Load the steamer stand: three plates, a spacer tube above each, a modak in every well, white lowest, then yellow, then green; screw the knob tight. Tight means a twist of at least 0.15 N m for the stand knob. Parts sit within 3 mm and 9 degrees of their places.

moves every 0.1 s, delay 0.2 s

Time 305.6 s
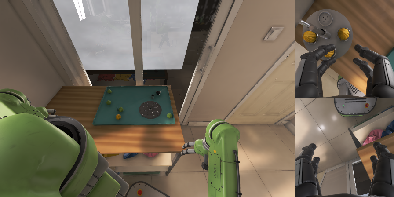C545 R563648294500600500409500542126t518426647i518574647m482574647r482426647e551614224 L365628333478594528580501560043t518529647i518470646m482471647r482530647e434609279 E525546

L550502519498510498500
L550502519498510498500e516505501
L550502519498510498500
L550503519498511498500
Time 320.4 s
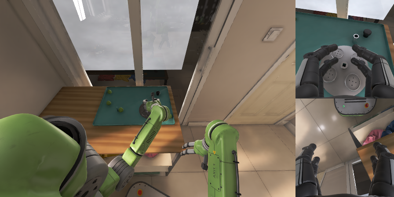C545 R563650294500600500409500542126t518426647i518574647m482574647r482426647e550615223 L504644382482556581598500521032t518524647i518476646m482476647r482524646e470635274 E525546

L500521499
L500519499
L500515499501501500500
L500508499
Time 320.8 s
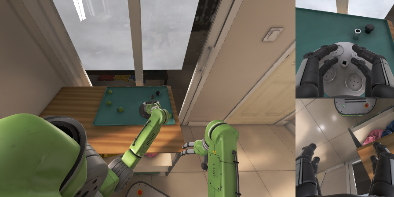C545 R563650294500600500409500542126t518426647i518574647m482574647r482426647e550615223 L504652382482556581598500522032t518524647i518476646m482476647r482524646e469636273 E525546

hold
hold
L499500499t500497500i500502500m500503500r500498500
L499500500499500499500t500491500i500508500m500508500r500492500
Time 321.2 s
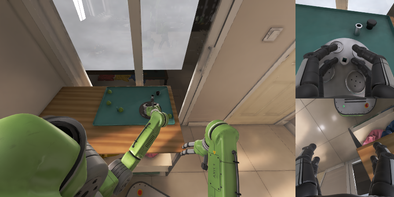C545 R563650294500600500409500542126t518426647i518574647m482574647r482426647e550615223 L504656381483556581598500521032t518524647i518476646m482476647r482524646e468638272 E525546

Lt500488500i500512500m500512500r500488500
L500499499500500500500t500498499i500503499m500503499r500497499
Lt500495497i500509496m500511496r500490496
Lt500490494i500516492m500521490r500480491
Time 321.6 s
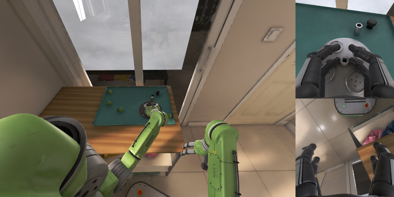C545 R563650294500600500409500542126t518426647i518574647m482574647r482426647e550615223 L504656382483556581598500521014t518514647i518484647m482482648r482518647e468637272 E525546

Lt500484493i500522489m500527487r500473487
Lt500489495i500516492
Li500511495
hold
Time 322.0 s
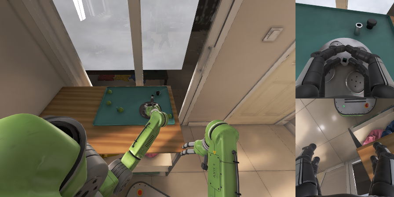C545 R563650294500600500409500542126t518426647i518574647m482574647r482426647e550615223 L504656381483556581598500521000t518507642i518496641m482483646r482517646e468638272 E525546

hold
L499492499500499500500
L498483499500497500500
L494470500500494500500
L487461500500490500500
L478462504500486500500
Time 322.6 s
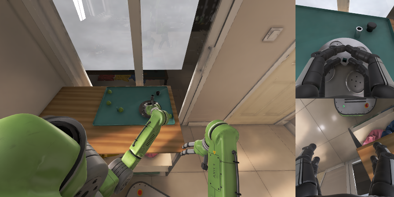C545 R563650294500600500409500542126t518426647i518574647m482574647r482426647e550615223 L503652381480556580597500524000t518507642i518496641m482483646r482517646e469637272 E525546

L469469508500483500500
L460476508500481500500
L454481504500480500500
L450483501500481500500
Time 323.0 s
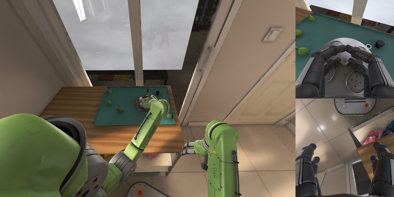C545 R563650294500600500409500542126t518426647i518574647m482574647r482426647e550615223 L492637384464556575590500543000t518507642i518496641m482483646r482517646e472632279 E525546

L448484499500481501500
L447485497500482501500
L447485495500483500500
L447486494500483500500
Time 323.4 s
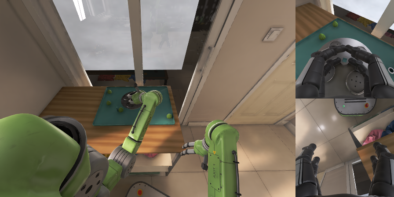C545 R563650294500600500409500542126t518426647i518574647m482574647r482426647e550615223 L470631384445556562575500566000t518507642i518496641m482483646r482517646e472629283 E525546

L447486493500484501500
L447487491500485501500
L448487489500485500500
L448487487500485500500
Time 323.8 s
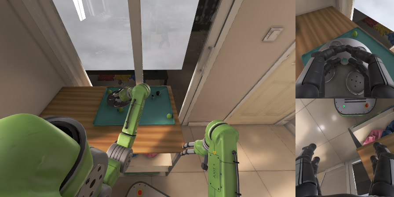C546 R563650294500600500409500542126t518426647i518574647m482574647r482426647e550615223 L447625381433556548558500582000t518507642i518496641m482483646r482517646e469627287 E525546

L449487486500486501500
L449488484500486501500
L450488482500486500500
L451488479500486500500
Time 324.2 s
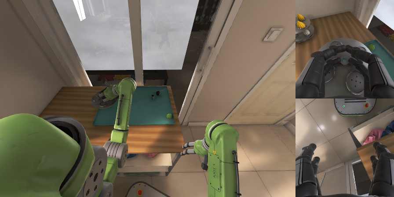C545 R563650294500600500409500542126t518426647i518574647m482574647r482426647e550615223 L425620376424556533539500592000t518507642i518496641m482483646r482517646e465624289 E525546

L452488477500486501500
L453488475500486501500
L454488473500486500500
L455487471500486500500
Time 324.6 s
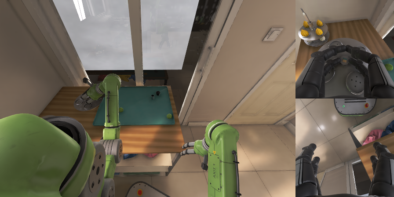C546 R563650294500600500409500542126t518426647i518574647m482574647r482426647e550615223 L404616367419556517520500598000t518507642i518496641m482483646r482517646e459622291 E525546

L457487469500486501500
L458487468500486501500
L458487468500486500500
L457486471500486500500
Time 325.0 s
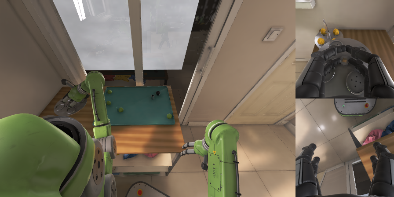C545 R563650294500600500409500542126t518426647i518574647m482574647r482426647e550615223 L384611354417556500499500600000t518507642i518496641m482483646r482517646e453620293 E525546

L455486473500486501500
L452488476500488501500
L451491480500492500500
L453495483
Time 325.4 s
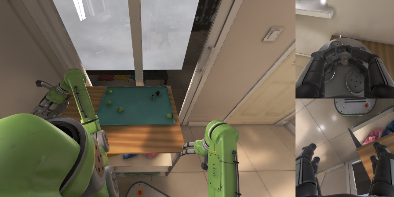C545 R563650294500600500409500542126t518426647i518574647m482574647r482426647e550615223 L365606341419556482479500598000t518507642i518496641m482483646r482517646e445616296 E525546

L457499485
L468501489
L480502493
L492501496
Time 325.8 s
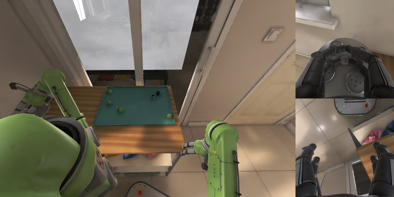C545 R563650294500600500409500542126t518426647i518574647m482574647r482426647e551615223 L345605334421557478473501596000t518507642i518496641m482483646r482517646e434613298 E525546

L499499499500500501500
hold
hold
hold
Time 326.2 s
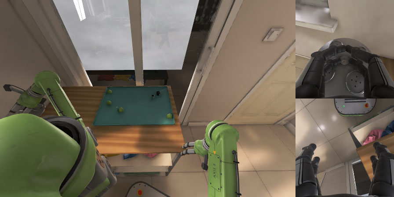C545 R563650294500600500409500542126t518426647i518574647m482574647r482426647e551615223 L342605334420556478474500596000t518507642i518496641m482483646r482517646e432613298 E525546

hold
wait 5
L500501497
L500503496
L500504496500501501500
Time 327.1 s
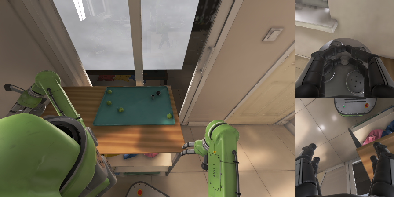C545 R563650294500600500409500542126t518426647i518574647m482574647r482426647e551615223 L342605334420556478474500596000t518507642i518496641m482483646r482517646e432613298 E525546

L500504496
L500506497
L500507498
L501509499
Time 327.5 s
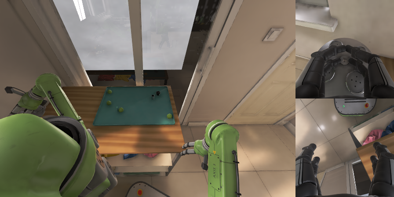C545 R563650294500600500409500542126t518426647i518574647m482574647r482426647e551615223 L341608333420555479475500597000t518507642i518496641m482483646r482517646e432615296 E525546

L501510499
L501511499
L500511498
L501511498
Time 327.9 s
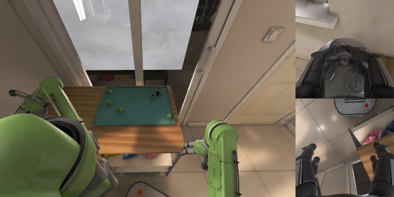C545 R563650294500600500409500542126t518426647i518574647m482574647r482426647e551615223 L341612333420555479474500597000t518507642i518496641m482483646r482517646e433617295 E525546

L501511498
L501515499
L500519499
L500517499
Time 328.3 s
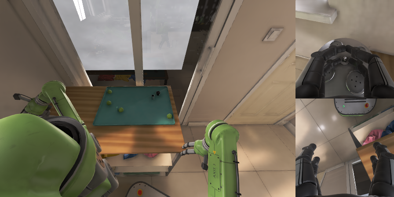C545 R563650294500600500409500542126t518426647i518574647m482574647r482426647e551615223 L341618333420555479474500597000t518507642i518496641m482483646r482517646e434620294 E525546

L501512498
L501504498
L501500499
hold
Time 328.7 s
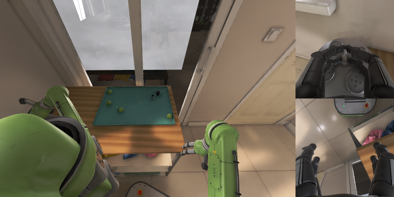C545 R563650294500600500409500542126t518426647i518574647m482574647r482426647e551615223 L341625333420555479474500597000t518507642i518496641m482483646r482517646e436623292 E525546

hold
hold
Lt500495497i500508496m500523489r500477490
Lt500503501i500498501m500512495r500488495
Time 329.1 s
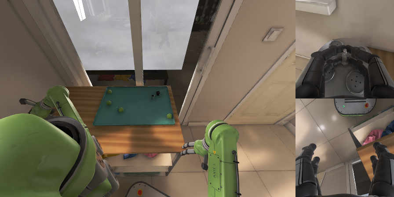C545 R563650294500600500409500542126t518426647i518574647m482574647r482426647e551615223 L341625333420555479474500597000t518507642i518496641m482483646r482517646e436623292 E525546

Lt500513504i500485505m500498500r500501500
Lt500515504i500481506m500493501r500506501
Lt500512503i500485504r500507501
Li500492501m500495500
Lm500498500r500502500
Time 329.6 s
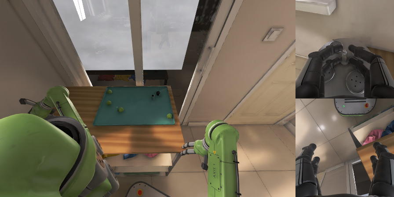C545 R563650294500600500409500542126t518426647i518574647m482574647r482426647e551615223 L341625333420555479475500597018t518518646i518484645m482480646r482519646e436623292 E525546

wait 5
L501499498
hold
hold
hold
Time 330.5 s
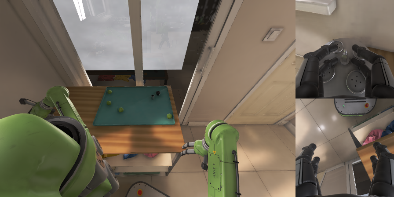C545 R563650294500600500409500542126t518426647i518574647m482574647r482426647e551615223 L341625333420555479475500597031t518523647i518476646m482476647r482524647e436623292 E525546

L505494500
L512488501501501499500
L524483504501503498500
L535481508501504498500
L543482512501505497500
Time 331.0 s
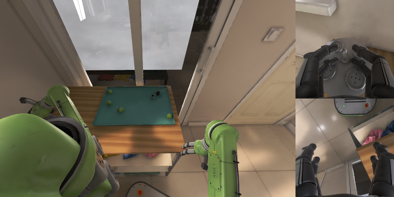C545 R563650294500600500409500542126t518426647i518574647m482574647r482426647e551615223 L344623333420556479475500597031t518523647i518476646m482476647r482524647e437622292 E525546

L548487514500506496500
L549494517500507495500
L549499519501507495500
L548504520501507495500
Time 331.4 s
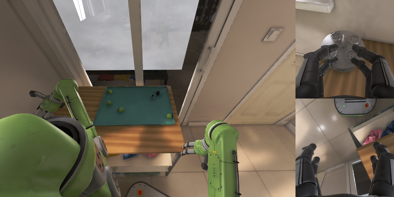C545 R563650294500600500409500542126t518426647i518574647m482574647r482426647e550615223 L361616338421559487483500599031t518524647i518476646m482476647r482524647e443621291 E525546

L547507521500507495500
L547509522500507495500
L547510522500507495500
L547509522500507495500
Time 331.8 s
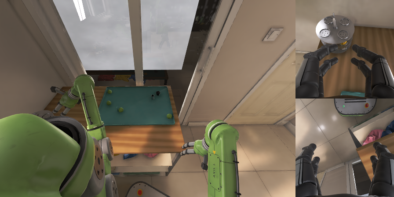C545 R563650294500600500409500542126t518426647i518574647m482574647r482426647e550615223 L382618348424564496494500600031t518524647i518476646m482476647r482524647e451620290 E525546

L547509522500508495500
L547510522500508495500
L547509522500507495500
L547509523500507495500
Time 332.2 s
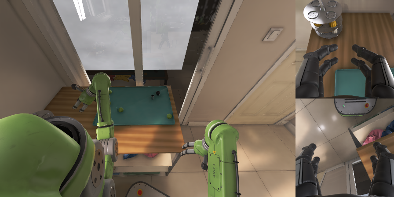C545 R563650294500600500409500542126t518426647i518574647m482574647r482426647e550615223 L402622358428569504505500600031t518524647i518476646m482476647r482524647e456619291 E525546

L547509523499508495500
L547509522499508495500
L546509522500507495500
L546509522500507495500
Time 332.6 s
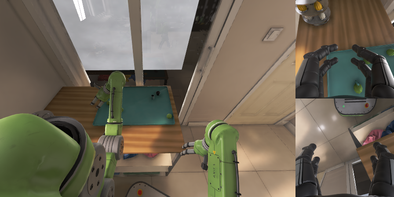C545 R563650294500600500409500542126t518426647i518574647m482574647r482426647e550615223 L422626368433574510516500599031t518524647i518476646m482476647r482524647e461617294 E525546

L546509522499508495500
L547509522499508495500
L547508522499508495500
L547508522499508495500
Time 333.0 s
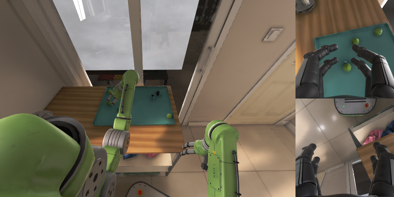C545 R563650294500600500409500542126t518426647i518574647m482574647r482426647e550615223 L442631378440578516526500597031t518524647i518476646m482476647r482524647e467615300 E525546

L546509522499508495500
L546509523499508495500
L546509523499507495500
L546509523499507496500
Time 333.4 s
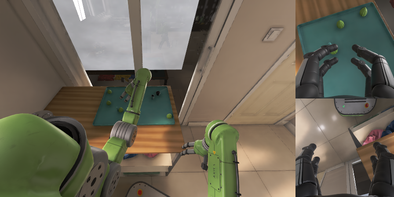C546 R563650294500600500409500542126t518426647i518574647m482574647r482426647e550615223 L463635388447582520536501593031t518524647i518476646m482476647r482524647e475613308 E525546

L546508522500507496500
L547508522500506496500
L546508522500504497500
L544508521
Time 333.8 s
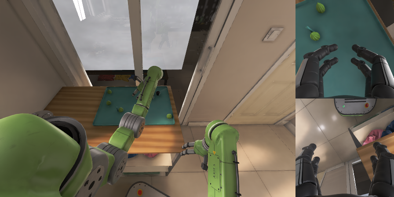C546 R563650294500600500409500542126t518426647i518574647m482574647r482426647e550615223 L483639398453585523545501589031t518524647i518476646m482476647r482524647e483609316 E525546

L540507519
L530505514
L519502509
L508501504
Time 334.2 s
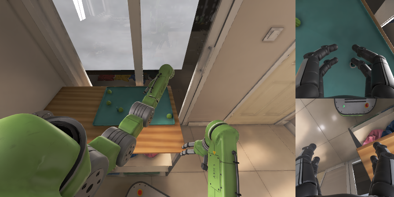C546 R562650294500600500409500542126t518426647i518574647m482574647r482426647e550615223 L502643408455586523548502588031t518524647i518476646m482476647r482524647e494600325 E525546

hold
L499499499
hold
hold
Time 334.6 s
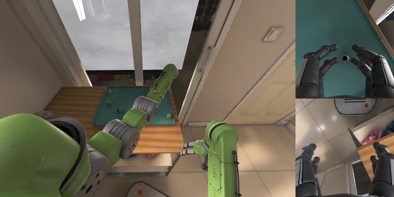C546 R562650294500600500409500542126t518426647i518574647m482574647r482426647e550615223 L507644410456586524548501588031t518524647i518476646m482476647r482524647e497596328 E525546

hold
hold
L498499500
hold
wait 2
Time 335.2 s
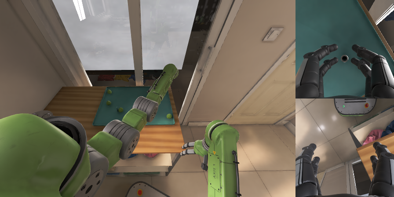C546 R562650294500600500409500542126t518426647i518574647m482574647r482426647e550615223 L507644410456587524548500588031t518524647i518476646m482476647r482524647e497596328 E525546

L499504498
L500509498
L500513498
L500514499
L499513499
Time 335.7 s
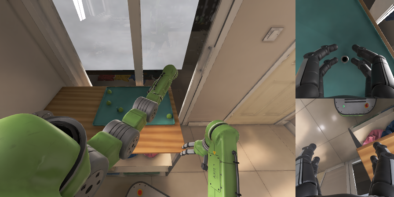C546 R562650294500600500409500542126t518426647i518574647m482574647r482426647e550615223 L507646410456587524548500588031t518524647i518476646m482476647r482524647e497597328 E525546

L499509499
L499504498
hold
hold
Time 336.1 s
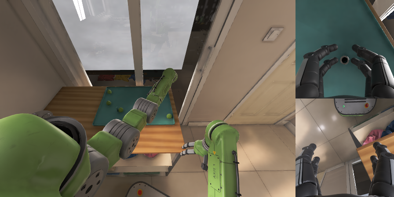C546 R562650294500600500409500542126t518426647i518574647m482574647r482426647e550615223 L507652410456587524548500588031t518524647i518476646m482476647r482524647e497598328 E525546

L500499499
hold
Lt500497500i500502500m500503500r500497500
L499500499t500491500i500508500m500509500r500492500
L499500499500501500500t500489500i500512500m500512500r500488500
